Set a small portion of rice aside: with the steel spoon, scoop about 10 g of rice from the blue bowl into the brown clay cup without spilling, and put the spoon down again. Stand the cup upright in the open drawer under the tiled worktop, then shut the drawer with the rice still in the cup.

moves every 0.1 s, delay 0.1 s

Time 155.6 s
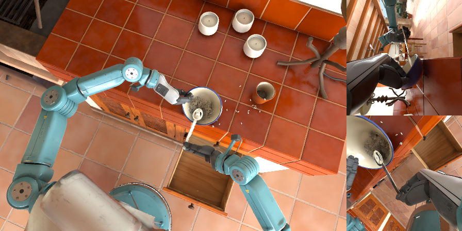C575 R509724283407510535514599509000t520537624i521552626m505546623e575708196 L510725330571567522450525583000t516458624i517444624m504445624e400710319

R500494500t499521491i498485494m500497498e501495498
R500492500t498520492
R500492500t498519493
R500492500t497518493i502487495m499498499
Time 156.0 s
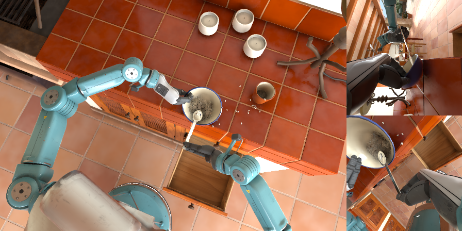C575 R509721283407510535514599509000t520538624i516552626m505546623e575706196 L510725330571567522450525583000t516458623i518444624m504444624e400710319

R500492500t497517493i504488496 Lt501474487i502517493
R500494500t496517494
Rt495516494i499486495m500496498
Rm501495497
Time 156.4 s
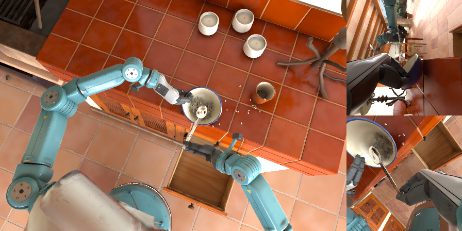C575 R509719283407510535514599509000t520538624i523552626m504549624e575706197 L510725330571567522450525583000t516458623i519444625m504444624e400710319

Rt495516494
Rt495516494m501495498
R504498498500501499500
R511494495499502497500t495516494m500496498
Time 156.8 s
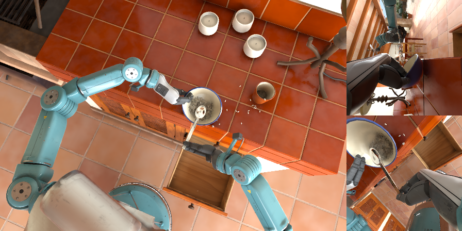C575 R509719282407510535514599509000t519538624i521552626m504548625e575705196 L510725330571567522450525583000t516458623i519444625m504444624e400710319

R521487491497503495500 Lt500474487i501518492
R532482488494504493500
R539481488493505492500 L501500501496498501500
R545483492492506490500t494516494 L502500504491495504500
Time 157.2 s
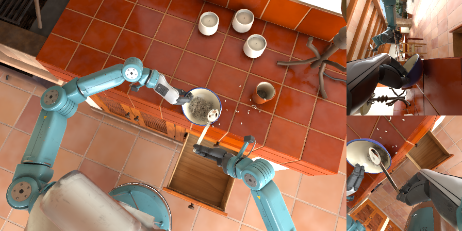C575 R522713278411521540524597501000t518538624i521552626m504548624e575702192 L510725330570568521449527582000t516458624i522444625m504444624e400710319

R548488499491507489500 L503501506487492507500
R549494506490507488500 L503501507485491508500
R550499511490507487500 L502502506485491508500
R551502515490507487500 L502502507486490508500
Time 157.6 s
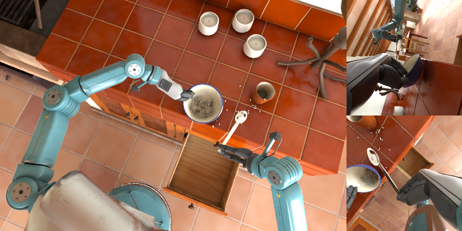C575 R543710279420541544539591484000t518537624i521552626m504549625e575700197 L510726333559579514436536568000t516458624i522444625m504444624e403707319

R551503516490508487500e499492527 L502503507486490508500
R551504516490508487500e497490528 L502503507486491508500e509491499
R551503516490508487500e496486528 L502504507485491508500
R550503517490508487500t494515494e494479528 L502503506485490508500
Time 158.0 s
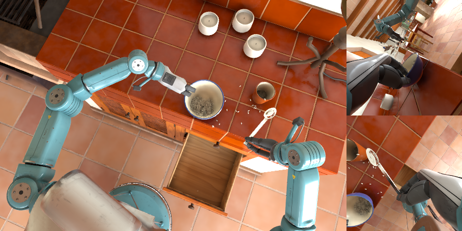C575 R563712285432559544549581468000t517537624i521552626m504549625e575697206 L511727335549587505424539552000t516458624i522444625m504444624e406705319

R550504517490508486500e492475528 L500505507486490507500
R550504517490508486500e489474530 L500505507487491507500
R544508514491507487500e488481526 L500504508490493506500
R534515510494505490500e492492522 L500502510493495504500
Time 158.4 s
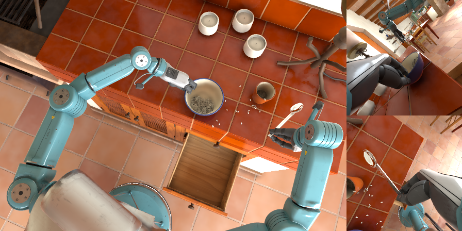C575 R585714291449576541558565451000t517537624i521551626m504549625e572688218 L511730338538592493414539533000t516459624i522445624m504444624e410703318

R522525507496504493500e497505512 L500501512496497502500
R512534505e502512502 L500501514498498501500
R504534502499501498500 L500500515
R501529500 L500500514
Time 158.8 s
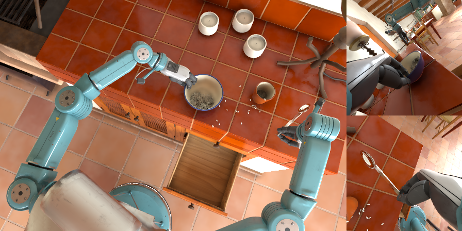C575 R593727293456581538560558445000t516537624i521551626m504549625e570690223 L511730343536593489412538528000t515459624i522446624m504444624e417701315

R500523500 L500500513
R500516500 L500500512
R500512500 L500500508
R500511500
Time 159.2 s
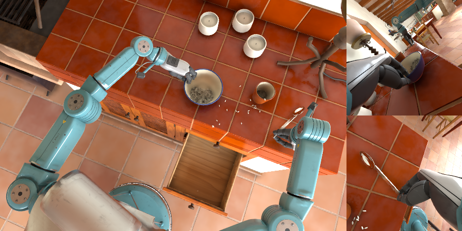C575 R593735293457582538560558445000t516537624i521551626m504549625e571693222 L511730348536593489412538528000t515459624i522446624m504444624e426700311

R500511500 L500500501
R501510500
R501507500
R500504500
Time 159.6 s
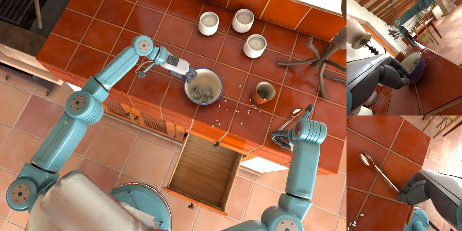C575 R593739293457582538560558445000t516537624i521551626m504549625e572695221 L511730348536593489412538528000t515459624i522446624m504444624e426700311

hold
Rt495516494i499490496
Rt495515494 Lt501473487
R500499500t498507498i500495499m500498499 Lt500487495i499507497m501506497
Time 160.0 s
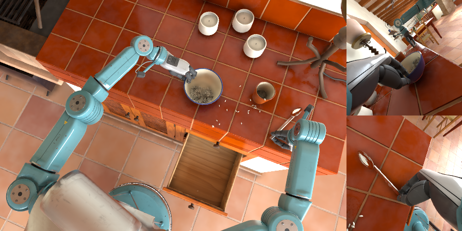C575 R593740293457582538560558445000t515537624i521551626m504550625e572695221 L511730348536593489412538528000t515459624i522446624m504444624e426700311

Rt501500500i501500500m500499500 Lt500501500i500499500m500501500
R500498500t501499500i500501500m500501500 Lm500499500
R500498501t500499500i499502500m500502500 Lt500501500i500498500m499498500
R500498501t500499500i500505501m500503500 Lt500501500i500498500m500498500
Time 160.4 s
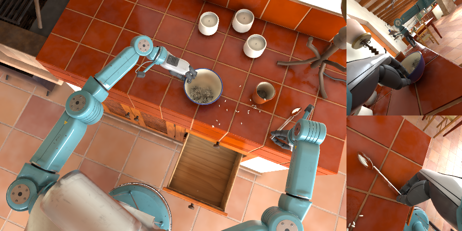C575 R593739293457582538560558445002t516534625i521551626m504551625e572695221 L511730348536593489412538528003t515461624i522444625m504442625e426700311

R500498500t500498500i500506501m500504500 Lt500503500i500497500m500497500
R500498500t499492499i500517500m500511500 Lt500512500i500490501m500490500
R500498500i500516499m500509500 Lt500515500i500486501m500487500
R500494500t499497499i500510499m500505500 Lt500513500m500490500
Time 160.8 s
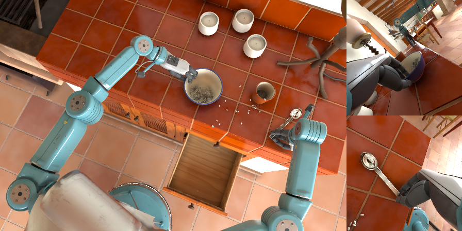C575 R593738293457582538560558445018t515528624i521562626m504560625e572694221 L511730348536593489412538528021t515470624i522435625m504433625e426700311

R500488500t500499500i500502499m500503500 Li499494500
R500481500t500496500i500502500m500506500 L498496500
R500475500t500499500i500500499m500504500 L496489501
R499470500500501500500t500495500i500505500m500507500 L493482502
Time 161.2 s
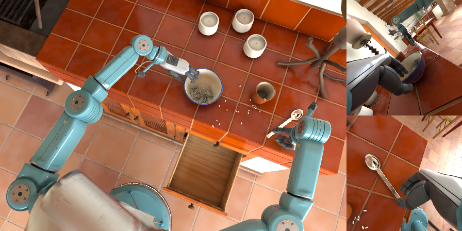C575 R593731293457582538560558445025t515525624i521566625m504565625e571691223 L510728348536593489412538528034t515477624i521429625m504428625e425699312

R498466500499503500500t500499500i500503500m500503500 L492479503
R497473501498507501500t500495500i500506500m500506500 L489473504
R495487502497512502500t500498500 L486465504
R493498502496516503500 L479462503
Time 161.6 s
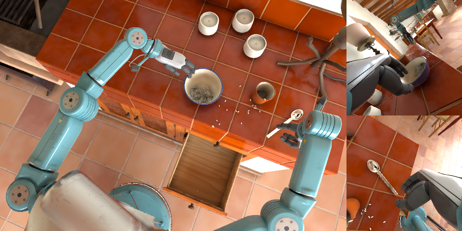C575 R592720294460582541553557438034t515522624i521571625m504571625e569686226 L505716350536593489412538528034t515478624i521429625m504428625e422693312

R493501503495518503500e494493508 L471465502500498501500
R492501503495518504500t500499500m500501500e494491508 L461471501500496500500e444490517
R492501503496517504500e494492508 L452479499499495500500e433494514
R493502502495517503500e494494507 L448485496499494500500
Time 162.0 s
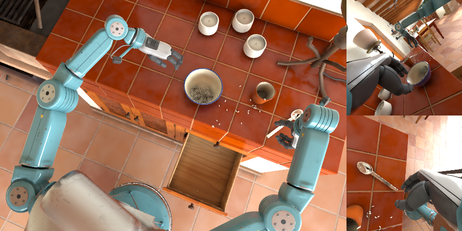C575 R589720295466583544535555424036t515521624i521572625m504572625e567684229 L492704351536593491410537524034t515478624i521429625m504428625e408689317

R493502503495518503500i500501500e494494509 L447486496499494500500
R493501502495518503500e494496508 L447486496500494500500
R493501502495518503500 L447486496500494500500
R493502503496518504500 L447485497499493500500
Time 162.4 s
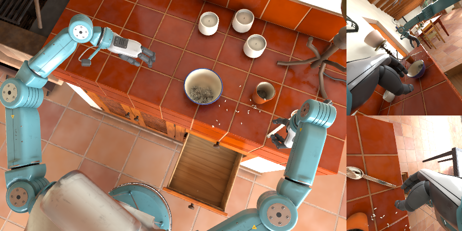C575 R587721296474585546510550414037t515521624i521573625m504573625e565682233 L470698350537593495408537515034t515478624i521429625m504428625e380688319

R492502503496517504500t500499500m500501500 L447486497499493500500
R493502503495517503500 L448486496499494500500
R493501503495518503500 L448486496500494500500e462497483
R492501503496518503500 L447486497500494500500e463496480
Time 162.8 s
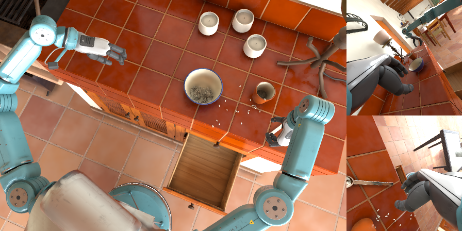C575 R584722297482587547485544412038t515520624i521573625m504573625e563683236 L447692349538593498408538505034t515478624i521429625m504428625e360688314

R493501503496518503500i500501500 L447486496500494501500
R493502504495517504500 L447486497499494501500
R493502504495517504500 L448486498499493500500
R493502503496518503500 L450486497500494500500
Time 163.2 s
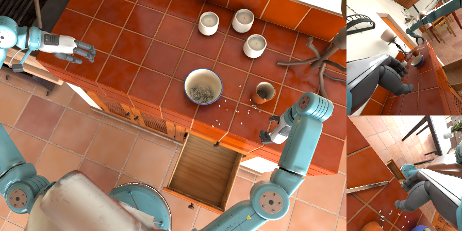C575 R581723299489589545459537416038t515520624i521574625m504574625e561683240 L424686348538593502407538496034t515478624i521429625m504428625e345688305

R492502503496518503500t501499500m500501500 L454487496500494500500
R493502503495518504500 L464490498500495501500
R493501504495518504500 L474493499500497501500
R493501503496517503500 L486496500
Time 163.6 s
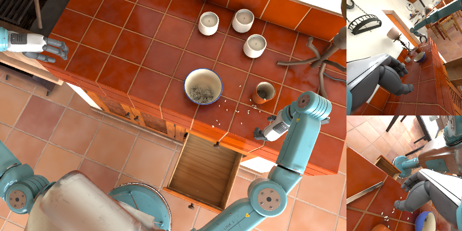C575 R578723300496591540436529428040t515520624i521574625m504574625e560684241 L406681347537593505408538489034t515478624i521429625m504428625e336689298

R493502503496517503500t500499500i500501500 L494499500
R493502503495518504500
R493502504495518504500
R493501504496517503500
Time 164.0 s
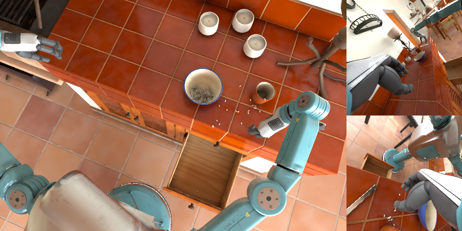C575 R575724302502594533417520449041t515519624i521575625m504574625e560686242 L404681347537593505408537488034t515478624i521429625m504428625e335689297

R494501503496517503500m500501500e503498496
R494501503496518503500
R493501504496518504500 Le500497497
R493501504496518504500
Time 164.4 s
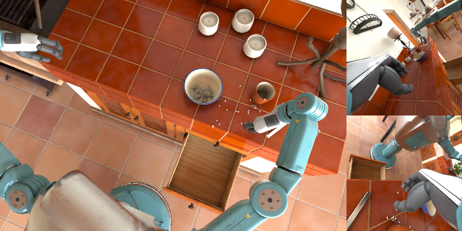C575 R573725303506596527406514468041t515519624i521575625m504575625e561685240 L404681347537593505408537488034t515478624i521429625m504428625e335689297

R494502504495518504500t500499500i500501500
R494502504495517503500
R493502504496517503500m500501500
R493501503496518503500
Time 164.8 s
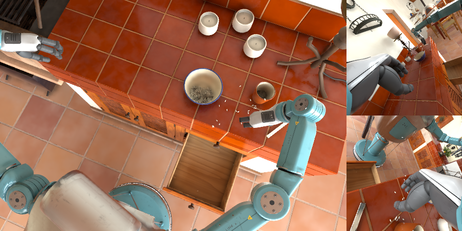C575 R570726304507598519401508493042t515518624i521576625m504575625e562686239 L404681347537593505408537488034t515478624i521429625m504428625e335688297

R494501503496518504500
R494502504496518504500
R494502504495518504500t500499500
R494502504495517503500
